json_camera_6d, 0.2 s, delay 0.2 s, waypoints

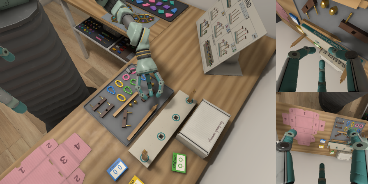R -281 -7 312, 3 52 86, 87 -44 23, 142, tips 0 -82 147, 71 41 147, -71 41 147. L 55 11 678, 20 97 12, 5 -13 99, 41, tips 0 29 147, 24 -14 146, -24 -14 146. Base. Camera 690, -3 -52 -86
{"right": {"position": [-0.281, -0.007, 0.312], "rotation": [-0.499, -0.735, 0.460, 0.866, -0.441, 0.234], "gripper": 0.142, "thumb": [0.000, -0.082, 0.147], "index": [0.071, 0.041, 0.147], "middle": [-0.071, 0.041, 0.147]}, "left": {"position": [0.055, 0.011, 0.678], "rotation": [-0.978, 0.194, 0.074, 0.050, -0.128, 0.990], "gripper": 0.041, "thumb": [0.000, 0.029, 0.147], "index": [0.024, -0.014, 0.146], "middle": [-0.024, -0.014, 0.146]}, "base": [0.000, 0.000, 0.000]}

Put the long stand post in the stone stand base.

{"right": {"position": [-0.281, -0.007, 0.312], "rotation": [-0.498, -0.734, 0.461, 0.866, -0.442, 0.233], "gripper": 0.142, "thumb": [0.000, -0.082, 0.147], "index": [0.071, 0.041, 0.147], "middle": [-0.071, 0.041, 0.147]}, "left": {"position": [0.036, 0.010, 0.674], "rotation": [-0.920, 0.046, 0.390, 0.369, -0.241, 0.898], "gripper": 0.040, "thumb": [0.000, 0.029, 0.147], "index": [0.024, -0.014, 0.146], "middle": [-0.024, -0.014, 0.146]}, "base": [0.000, 0.000, 0.001]}
